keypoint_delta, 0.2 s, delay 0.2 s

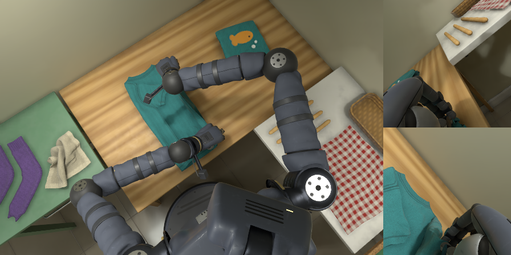R -73 1078 489, 23 96 14, -54 1 84, 0, tips 15 48 120, 18 58 125, 3 55 123, -13 52 122, -28 55 110. L 99 1149 260, 21 97 15, -80 26 -54, 0, tips 12 -48 121, 20 -54 126, 2 -57 126, -13 -48 122, -27 -50 110. Base. Camera 1990, 0 96 26, 100 0 0

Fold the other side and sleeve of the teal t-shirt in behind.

R459513474512495510510496509t505523487i502479491m501493497r500500500l500500500 L489503493510498506509496506t507475485i500521490m502513494r500499500l500500500 B500500500
